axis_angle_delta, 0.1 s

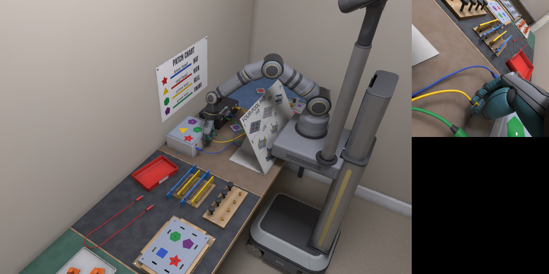R 485 219 48, 0 -26 -97, 0 97 -26, 5, tips 13 31 105, 20 48 105, 6 50 106. Base. Camera -165 1268 1093, 42 -64 -64, -84 -54 -1

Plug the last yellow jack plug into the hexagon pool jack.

position: 0.0 0.0 -0.1; rotation: -0.23 0.97 -0.04 0.1; gripper: 0.5; thumb: 0.0 -0.2 -0.1; index: 0.0 0.3 0.0; middle: -0.1 0.1 -0.1
base: 0.0 0.0 0.0
